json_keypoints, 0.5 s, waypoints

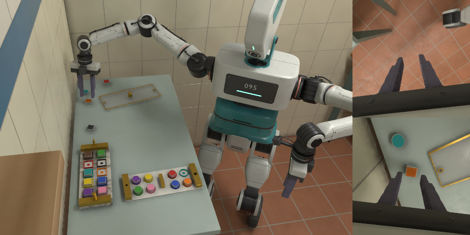R 158 -757 53, 17 4 -98, -20 98 0, 44. L 449 210 113, 0 0 -100, -100 3 0, 38. Base. Camera 1256 33 1014, -73 -22 -64, -32 94 5
{"right": {"points": [137.3, -761.4, 170.8, 164.5, -788.5, 52.7, 151.9, -725.9, 52.7]}, "left": {"points": [449.7, 210.4, 233.3, 420.5, 211.1, 113.4, 478.4, 209.3, 113.3]}, "base": [0.0, 0.0, 0.000]}

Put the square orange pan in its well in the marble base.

{"right": {"points": [135.2, -762.3, 139.7, 162.0, -789.7, 21.6, 149.3, -727.0, 21.5]}}
